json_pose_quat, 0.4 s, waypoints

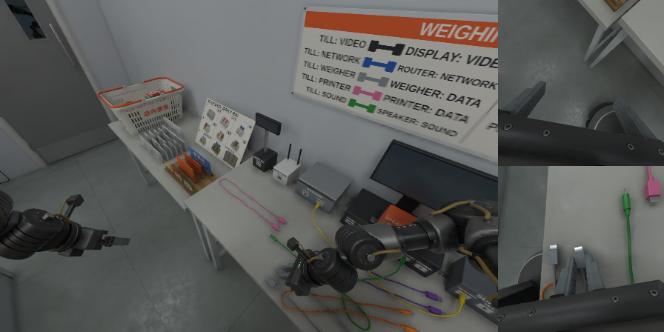R 359 -112 20, 26 43 -86, 84 -54 -1, 16. L 414 424 138, 41 -7 -91, -17 -98 0, 110. Base. Head 0 42. Camera 134 0 683, 74 0 -67, 0 -100 0
{"right": {"position": [0.359, -0.112, 0.020], "rotation": [0.128, -0.846, -0.465, -0.226], "gripper": 0.016}, "left": {"position": [0.414, 0.424, 0.138], "rotation": [0.020, 0.973, -0.084, 0.215], "gripper": 0.110}, "base": [0.000, 0.000, 0.000], "head": [0.000, 0.737]}

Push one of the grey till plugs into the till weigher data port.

{"right": {"position": [0.376, -0.115, 0.057], "rotation": [0.104, -0.888, -0.379, -0.237], "gripper": 0.000}}
